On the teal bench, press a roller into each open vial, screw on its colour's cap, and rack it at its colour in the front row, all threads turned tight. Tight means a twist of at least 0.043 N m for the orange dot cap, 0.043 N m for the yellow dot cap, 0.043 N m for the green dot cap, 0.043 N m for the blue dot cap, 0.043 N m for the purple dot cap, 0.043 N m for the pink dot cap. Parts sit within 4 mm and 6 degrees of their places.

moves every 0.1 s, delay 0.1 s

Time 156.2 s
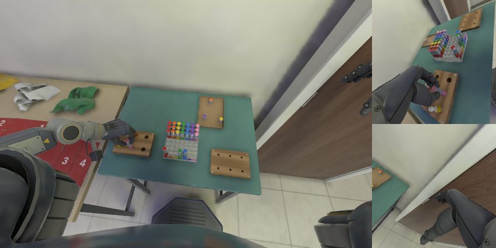C559 R616587326500600500511500599096t515488623i521606624m504606625r487607622l472604602e626580239 L440651319500600500424500435008t515465624i525444625m506441625r490457556l478459551e375564251 E507559

L498502498500511501500e500504502
L498503499500524501500e502518503
L499502500500529500500
L499502499499531499500
L499503499499541500500
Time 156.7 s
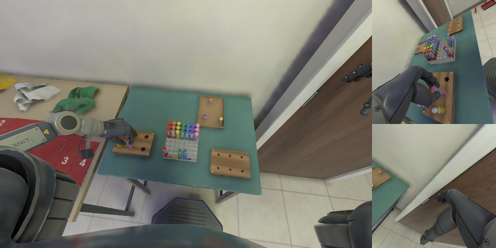C559 R616586326500600500511500599096t515488623i521606624m504606625r487607622l472604602e626580239 L440651319500600501412500453008t515465624i525444625m506441624r490457556l478459551e375569253 E507559

L499503500500552500500e508512545
L500503500500558500500
L500503500500559500500
L499503500500558501500
L500503500500558501500e526498555
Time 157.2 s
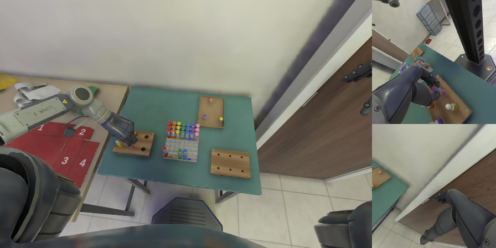C559 R616586326500600500511500599096t515488623i521606624m504606625r487607622l472604602e626580239 L440651319501600500412501547008t515465624i525444625m506441624r490457556l478459551e380573276 E507559

L500503500500559501500
L499503500500559501500
L499503500500558501500
L500503499500558501500
L500503500500558501500
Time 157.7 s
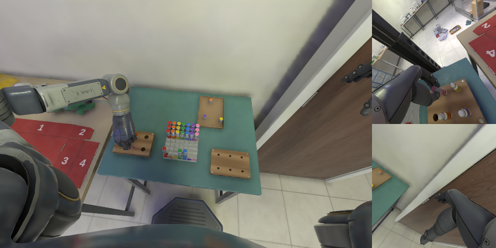C559 R616586326500600500511500599096t515488623i521606624m504606625r487607622l472604602e626580238 L440651319501600500500500600008t515465624i525444625m506441624r490457556l478459551e393569300 E507559

L500503500500558501500
L500503499501559500500
L500503499501559500500e516489513
L500503499500558500500e510492508
L500503500500558500500
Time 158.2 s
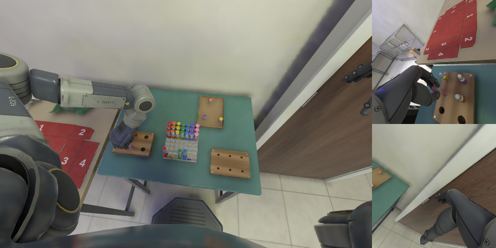C559 R616586326500600500511500599096t515488623i521606624m504606625r487607622l472604602e625580238 L440652319500600500588500547008t515465624i525444625m506441624r490457556l478459551e404561311 E507559

L500503499501558500500
L500503499501558500500e503482501
L499503499500558500500e491488492
L499503499500554499500t501485495i497508497m500506498e484487486
L500501499500535499500t500495498i499503499m500502499e488490489
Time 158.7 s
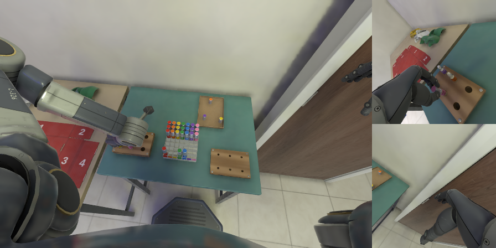C559 R616586326500600500511500599096t515488623i521606624m504606625r487607622l472604602e625580239 L440652319499600500583501445008t515465624i525444625m506441624r490457556l478459551e405552312 E507559

L500500499t500501500i500499500m500499500
L499499500501500500500t500502500i501498500m500498500
L499498500501491500500t500503500i500497500m500496500
L500499500501472500500t500503500i500496500m500496500
L500499500500454500500t500504500i499493500m500494500r500500503l500500503
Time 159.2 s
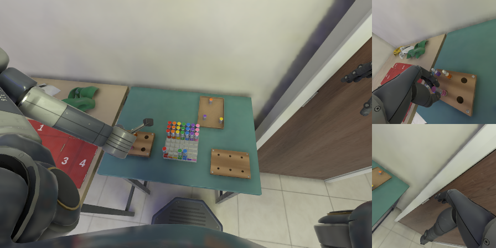C559 R616586326500600500511500599096t515488623i521606624m504606625r487607622l472604602e626580238 L440651319500600500567500426013t515468624i525441626m506439625r490457556l478459551e402550309 E507559

L500499499500445500500m500497501r500501503l500501503
L500500499500443500500r500502507l501502506e499533499
L500501499500443500500i500499500r500501503l501501504
L499500498500444500500l500500503
L499500498500444500500r500500502l500500502e496507496
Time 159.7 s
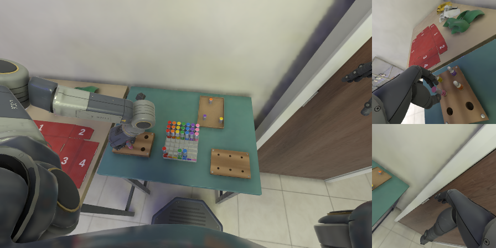C559 R616586326500600500511500599096t515488623i521606624m504606625r487607622l472604602e626580238 L440651319500600500599500515023t515472624i524434626m506434625r490459562l478460556e402565309 E507559

L499500499500444500500
L499500500500444500500
L499500498500444499500r500500502l501500501
L499500499500444500500r500500502
L499500499500444500500
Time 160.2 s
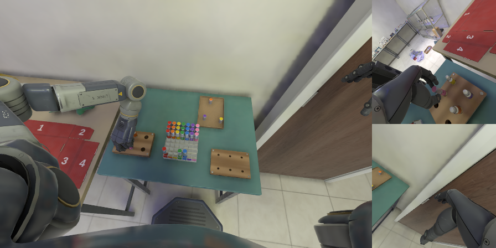C559 R616586326500600500511500599096t515488623i521606624m504606625r487607622l472604602e625580238 L440651319500600500535500594023t515472624i524434626m506434625r490459564l478460559e397572303 E507559

L499500499501444500500r500501501e476517463
L499500499501443500500r500501501
L499500498500443500500
L499499498500444500500
L500499499500444500500
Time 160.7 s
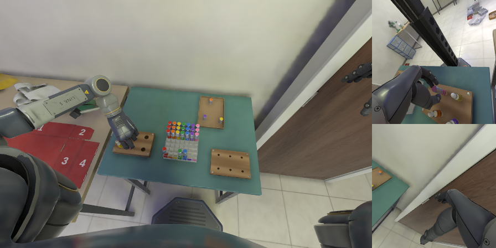C559 R616586326500600500511500599096t515488623i521606624m504606625r487607622l472604602e626580238 L440652319500600500434500575023t515472624i524434626m506434625r490460566l479460559e384579282 E507559

L500500499500444500500t500496500i500505500m500504500
L500500499500444500500t500495500i500506500m500505500
L500499499501448500500t500495500i500506500m500505500e496505445
L501499499501467499500t500495500i500506500m500505500
L500499498t500495500i500506500m500505500
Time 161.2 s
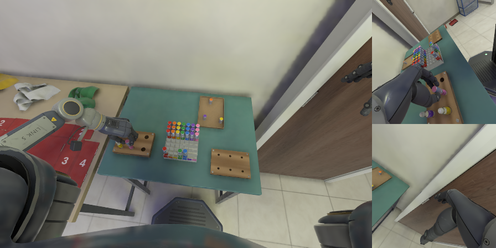C559 R616586326500600500511500599096t515488623i521606624m504606625r487607622l472604602e626580238 L440651319500600500402499481014t515468624i524440626m506439625r490460566l479460559e378582252 E507559

L495501496504501495500t500500499i499501500m500506500
L491503495507508490500t501492497i499504498m500503498r500500499
L489504496506526488500t502484495i498507497m500505497r500500497l500500498
L489504499505546490500t503478492i498510496m499507495
L491503505503556492500t502481493i498511496m499510495r500500497l501500497
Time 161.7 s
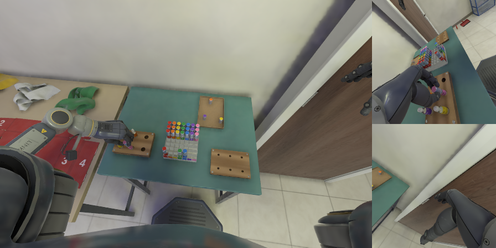C559 R616586326500600500511500599096t515488623i521606624m504606625r487607622l472604602e626580239 L438652318510599506403511480010t515467624i524442626m506442626r490460565l479460559e380587245 E507559

L494503509500559494500t502484494i497512495m499512494r500500497e511495583
L497502511499559497500t501487495i497514495m500513494r500500497l501499498e521491585
L500501511500558500500r500500497l500500498
L502501509501558501500r500500497l500500498e535477575
L505501507500558501500e541467570
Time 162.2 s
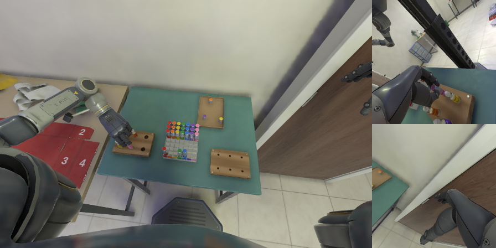C559 R616586326500600500511500599096t515488623i521606624m504606625r487607622l472604602e625580238 L437652321521597487443522579007t516462623i525441626m505439626r490460560l479460555e387584285 E507559

L507501505500558501500t501485495i497511496r500499498l500499498e547463563
L509500504500558500500e548471549
L510500502501558499500e544481536
L511501501501558498500i497512495m500511495r499499499l500499498e537485526
L511501499500558498500e532485520
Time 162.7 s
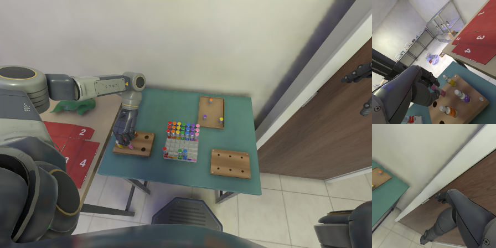C559 R616587326500600500511500599096t515488623i521606624m504606625r487607622l472604602e626581238 L440653323499597476542522588007t516463623i525441626m506440625r490460558l479459552e409569313 E507559

L510500498499558498500t500487495i496513495m500512494r500499499e529485516
L508500497499559499500e524485512
L507500495499559499500r500498499e520486509
L506500493499558498500e513487506
L504500492499557498500t497485495m500510496e509487504
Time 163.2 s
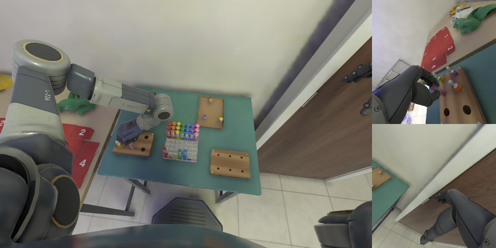C559 R616587326500600500511500599096t515488623i521606624m504606625r487607622l472604602e625581238 L443653321480597486598520504008t517464623i524441626m506441625r490458556l478458551e422562321 E507559

L503500493499553498500e509482504
L502500493498548498500t495485495i498516494m500507497e508483502
L500500494498537495500t492486494i497518493e485489494
L496498497498519489500e461487483
L492497499497506485500t494487495m500504498e453481475
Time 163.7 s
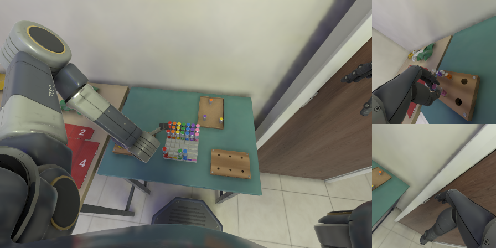C559 R616586326500600500511500599096t515488623i521606624m504606625r487607622l472604602e626580238 L443652319480598503566515426006t518462623i525438627m506445623r490457556l478458551e422554321 E507559

L490496500497502486500i497519493m500502499e459479473
L492496500498501490500t502492498i498509497m500501500e471484478
L496498500t505499500i500498500m500499500
Lt505501500i500495501m500498500
Lt504502500i500495500m500497500
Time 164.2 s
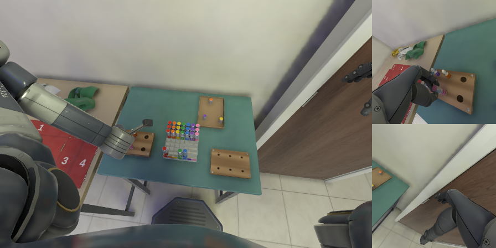C559 R616586326500600500511500599096t515488623i521606624m504606625r487607622l472604602e626580238 L440651319501600500563499422006t511464623i525439626m506447623r490457556l478458551e404546310 E507559

Lt501503500i499496500m500496500
L499499499t501506500i499494499m500492501r500501502l500501501
Lt500506501i499497500m500492502r500502504l500501503
Li500500499m500493502r500503505l500502506
Lt500503501r500501506
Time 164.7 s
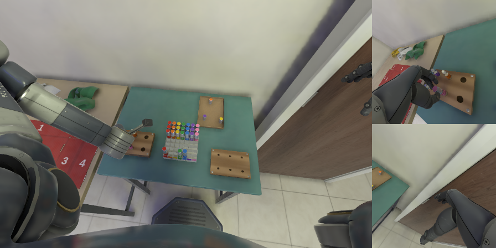C559 R616586326500600500511500599096t515488623i521606624m504606625r487607622l472604602e626580238 L440651319500600500563500422020t515469623i524431626m506438624r490458558l478459552e404546310 E507559

Lm501497501l500500502
Li500501500r500500504l501500502
Lr500500502
Lr500500502
Ll500500502
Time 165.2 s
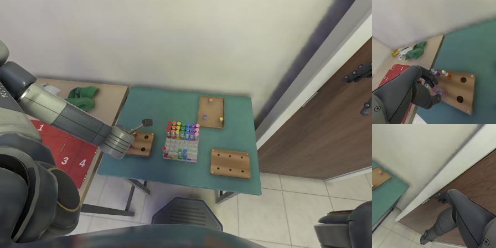C559 R616586326500600500511500599096t515488623i521606624m504606625r487607622l472604602e626580238 L440651319500600500563500422024t515472624i524433625m507434625r490460564l478460557e404546310 E507559

hold
Le495504497
Le484512490
Le477520484
Le476524481
Lt500495500i500504500m500505500e479521482
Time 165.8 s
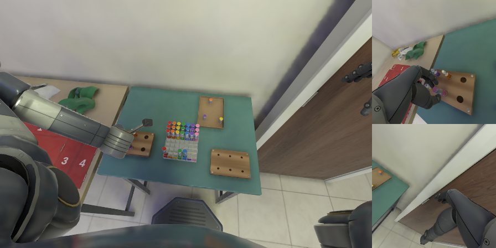C559 R616586326500600500511500599096t515488623i521606624m504606625r487607622l472604602e626580238 L440651319500600500563499422024t515472624i524434625m507434625r490459566l478460559e398551306 E507559

L500502499i500505500
L500503499t500495500i500505500m500506500
L500503500t500495500i500505500m500506500
Lt500495500i500505500m500506500
L500502499t500499500i500501500m500501500
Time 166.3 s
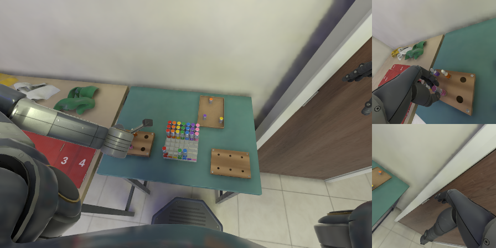C559 R616586326500600500511500599096t515488623i521606624m504606625r487607622l472604602e626580238 L440652319500600500563500422012t515467625i524440626m507441626r490459566l478460559e394556301 E507559

Lt501492497i499503499m499503498r500500499
Lt502484494i498506497m499506496r500500497l500500498
L499499499t503479492i498509496m499509495l501500497
L499491499t502481493i498510496r500500497e499495497
L500482499i498511496r500500497l501499498e497489495
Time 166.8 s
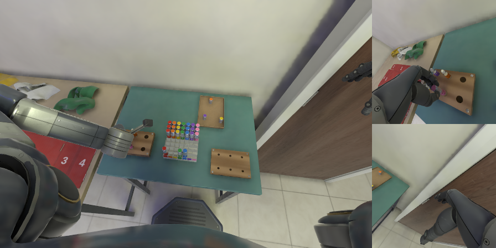C559 R616586326500600500511500599096t515488623i521606624m504606625r487607622l472604602e626580238 L440651319500600500563500422008t515464624i524440625m506442625r490460563l479460557e394556302 E507559

L500471499m500508497l500500498
L502463498500501500500r500500497l500500498
L514461499499504501500
L527464500498507501500r500499497l500499498
L540475500497510500500
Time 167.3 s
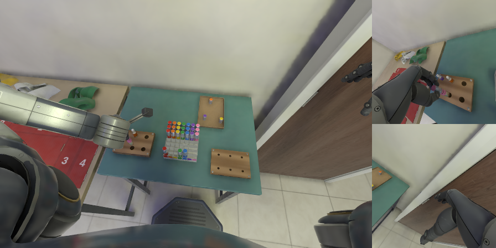C559 R616586326500600500511500599096t515488623i521606624m504606625r487607622l472604602e626580239 L445635319499600499560499420008t515464624i524440625m506443625r490460559l479460554e394545300 E507559

L548486500496512500500
L551494500495513500500r499499498l500499498
L552498500495513499500e537512529
L552500499495513499500
L551501499495514499500
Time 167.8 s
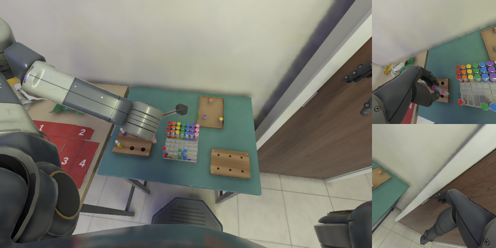C559 R616587326500600500511500599096t515488623i521606624m504606625r487607622l472604602e625580238 L471629319499600491540492409008t515464624i524440625m506443625r490458556l478458551e411545314 E507559

L551500499496514498500
L551499500496513498500
L551500500495513498500
L549500500495512497500
L539499499497510498500e524509506
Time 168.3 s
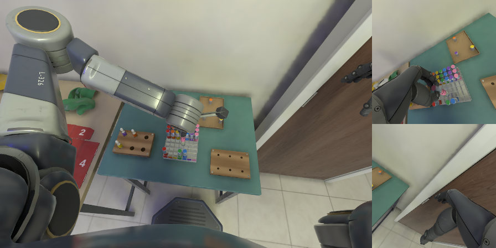C559 R616587326500600500511500599096t515488623i521606624m504606625r487607622l472604602e625581238 L499630319497598482515483403008t515464624i524440625m506443625r490458556l478458551e432549323 E507559

L527499499498507498500e517508503
L513500499499504499500
Lt500483493r500499499
hold
hold
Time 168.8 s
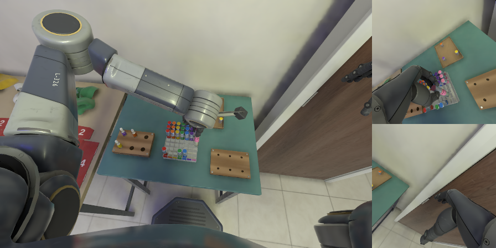C559 R616586326500600500511500599096t515488623i521606624m504606625r487607622l472604602e625580238 L510629319497598479506480402008t515464624i524440625m506442625r490458556l478458551e441551325 E507559

L498501499
L497511499
L495521497500500499500
L495524492
L496523488
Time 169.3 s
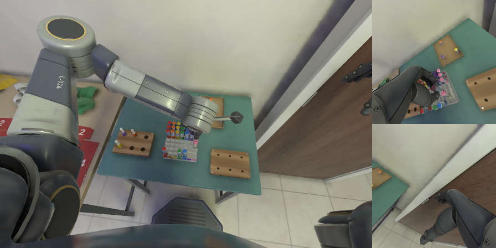C559 R616586326500600500511500599096t515488623i521606624m504606625r487607622l472604602e625580238 L508635319498598479506480402008t514464623i524440625m506442625r490457556l478458551e440553325 E507559

L497518486
L498511488
L498506492
L498505494
L498504497t502483494
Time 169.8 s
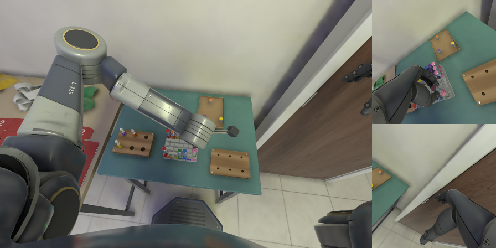C559 R616586326500600500511500599096t515488623i521606624m504606625r487607622l472604602e625580238 L508643313498598480506480402008t514464623i524440625m506442625r490457556l478458551e443558326 E507559

L499504499
L499503500
L499502500
L499502499503500500500
L498502496506500500500
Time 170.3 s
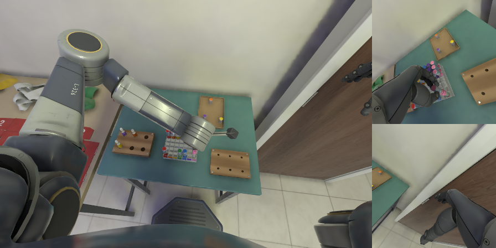C559 R616586326500600500511500599096t515488623i521606624m504606625r487607622l472604602e625580238 L508645313498598479506480402008t514464623i524440625m506442625r490457556l478458551e444560326 E507559

L498502493509500499500
L498503491510500498500
L498502493507500499500
hold
hold
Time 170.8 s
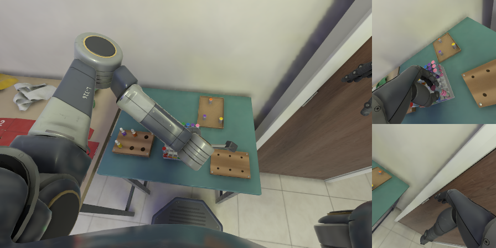C559 R616586326500600500511500599096t515488623i521606624m504606625r487607622l472604602e625580238 L507646311499600493506493400008t514464623i524440625m506442625r490457556l478458551e450562326 E507559

hold
L499506496501500500500
L500512492502500499500
L500514491
L500512492
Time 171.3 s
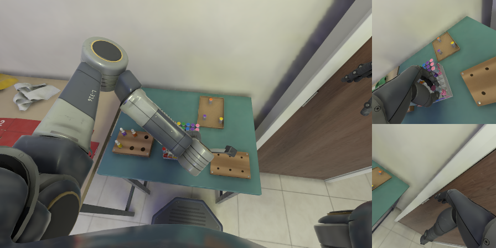C559 R616586326500600500511500599096t515488623i521606624m504606625r487607622l472604602e625580238 L508649309499600495506495400008t514465623i524440625m506442625r490457556l478458551e452564326 E507559

L499510495
L499506498t501487496i498508497m500506497
Lt500495499i499503499m500502499
Lt500501500i500499500m500499500
L499499498t500501499i500497500m500497500
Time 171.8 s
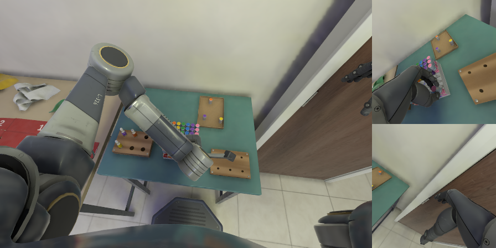C559 R616586326500600500511500599096t515488623i521606624m504606625r487607622l472604602e625580238 L508653308500600495506495400010t514466624i524440625m506443625r490457556l478458551e454567325 E507559

Lt500502499i500496500m500496500
Lt500503499i500496500m500496500
Lt500503500
Lt500502501m500496501r500500503l501502502
Lt500502501r500501503l501502503
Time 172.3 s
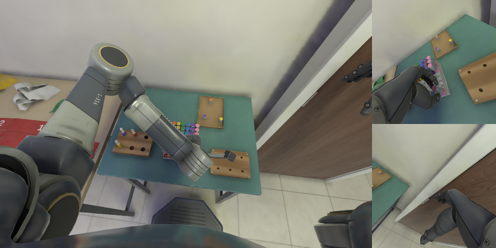C559 R616586326500600500511500599096t515488623i521606624m504606625r487607622l472604602e625580238 L508653308500600495506495400019t514470623i524435625m506438625r490457556l478458551e454567325 E507559

L499498499r500502507l501502506
L499492499m500499500r500501504l500501505
L499484500t501501500l500501503
L500476505r500500502l500500502e492487501
L502473511500501500500t501502501i500498501m500498500e489484501
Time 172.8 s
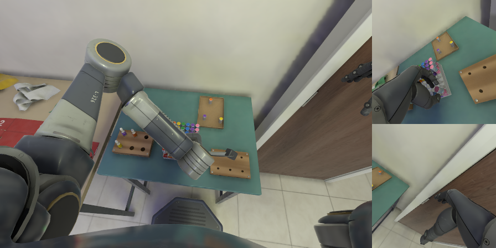C559 R616586326500600500511500599096t515488623i521606624m504606625r487607622l472604602e625580238 L508648308500600495506495400022t515472624i524435625m506435625r490459562l478461557e453565326 E507559

L507481525501503500500r500500502l501500502
L511492539501505500500t500501500i500499500m500499500r500500502
L514498547501506499500
L514500548501506499500
L514499548501506499500r500501501
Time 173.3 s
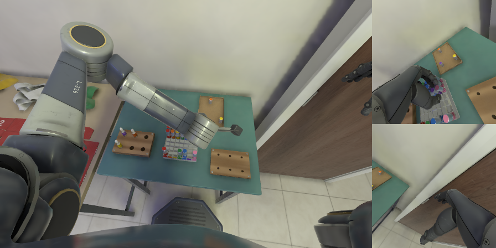C559 R616586326500600500511500599096t515488623i521606624m504606625r487607622l472604602e625580238 L513642327500600496498496400025t515473624i524434625m506433625r490459565l479461559e447556326 E507559

L513499548501506499500
L513499549502507499500
L514499548502507499500
L514500548501506500500
L514501548501506500500
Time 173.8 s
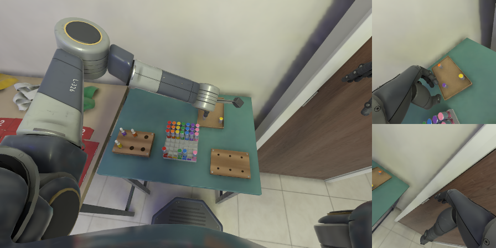C559 R616586326500600500511500599096t515488623i521606624m504606625r487607622l472604602e625580238 L521642354500600498486498401025t515473624i524433625m506433625r490460566l479461560e446555326 E507559

L514508547502506499500
L514517544502506499500
L512525541501505499500
L511529537501505499500
L508526528501504500500
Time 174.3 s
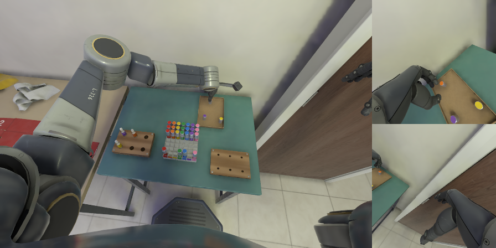C559 R616586326500600500511500599096t515488623i521606624m504606625r487607622l472604602e625580238 L529650379500600499476499403025t515473624i524433625m506433625r490460566l479461560e454563326 E507559

L505520518501502500500
L502511508501501499500
L500504501
hold
hold
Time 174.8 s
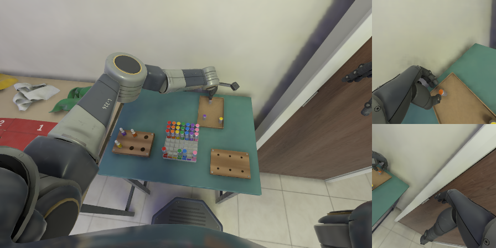C559 R616586326500600500511500599096t515488623i521606624m504606625r487607622l472604602e625580238 L531657386500600500472500404025t515473624i524433625m506433625r490460566l479461560e462572324 E507559

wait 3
L499499498
hold
L498499498
hold
hold
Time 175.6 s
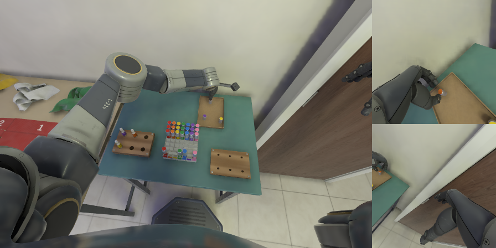C559 R616586326500600500511500599096t515488623i521606624m504606625r487607622l472604602e625580238 L531657386500600500472500404025t515473624i524433625m506433625r490460566l479461560e462572324 E507559

L499506499
L499514500
L499517499
L499515499
L499511498
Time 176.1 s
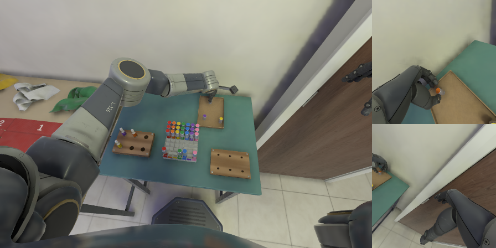C559 R616586326500600500511500599096t515488623i521606624m504606625r487607622l472604602e625580238 L531662386500600500472500404025t515473624i524433625m506433625r490460566l479461560e463575323 E507559

L499505499t500496500i500504500m500505500
L499502499
L499501498t500496500i500505500m500506500
Lt500496500i500505500m500506500
Li500505500m500506500
